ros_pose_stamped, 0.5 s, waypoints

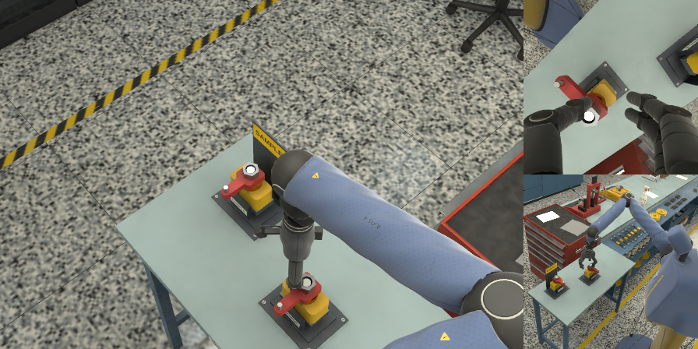R 688 -222 170, 0 1 -100, 93 36 0, 56, tips 0 -43 178, 15 35 178, -15 36 178. Camera 50 -434 1496, 51 23 -83, 40 -91 0
pose: {position: {x: 0.6877, y: -0.2225, z: 0.1701}, orientation: {x: -0.567, y: -0.824, z: -0.003, w: 0.001}}
gripper: {position: 0.0563}
thumb: {thumb_x: 0.0000, thumb_y: -0.0433, thumb_z: 0.1776}
index: {index_x: 0.0152, index_y: 0.0354, index_z: 0.1782}
middle: {middle_x: -0.0152, middle_y: 0.0355, middle_z: 0.1778}

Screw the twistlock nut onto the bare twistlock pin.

pose: {position: {x: 0.7205, y: -0.2526, z: 0.1690}, orientation: {x: -0.565, y: -0.825, z: -0.004, w: 0.000}}
gripper: {position: 0.0463}
thumb: {thumb_x: 0.0000, thumb_y: -0.0329, thumb_z: 0.1758}
index: {index_x: 0.0152, index_y: 0.0355, index_z: 0.1778}
